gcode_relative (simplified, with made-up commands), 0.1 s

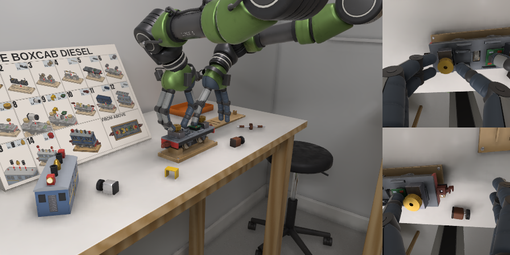R 554 -95 68, 1 14 -99, -2 -99 -14, 126, tips 0 -75 146, 12 74 147, -12 74 147. L 555 56 89, 0 5 -100, -21 -98 -5, 28, tips 0 23 145, 12 -22 147, -12 -22 146. Base. Camera 26 689 351, 58 -76 -31, -79 -61 2

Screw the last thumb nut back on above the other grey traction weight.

T1 G91 G1 X0.0 Y0.0 Z0.0 A0.0 B0.0 C0.0 S117.5
T2 G91 G1 X0.0 Y0.0 Z0.0 A0.0 B0.0 C0.0 S28.5
